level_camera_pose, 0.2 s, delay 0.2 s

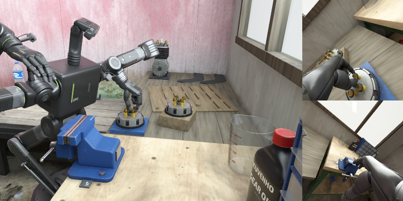R -368 238 820, 30 94 -17, 82 -34 -46, 96, tips 15 -12 123, 21 106 124, 4 106 125, -13 107 122, -28 104 102. L -74 437 1073, 0 100 1, -98 0 17, 3, tips 15 -34 124, 16 -59 126, 6 -44 74, -10 -40 66, -22 -39 59. Base. Camera 541, 1 34 94, 100 -2 0
R408560455530594483582466454096t500500500i500500500m500500500r500500500l500500500 L482609518500600501402500517003t500500500i500500500m500500500r500500500l500500500 B500500500

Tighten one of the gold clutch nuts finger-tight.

L482609519500600500416500554000t505464482i508536479m500500497r500500497l501500497
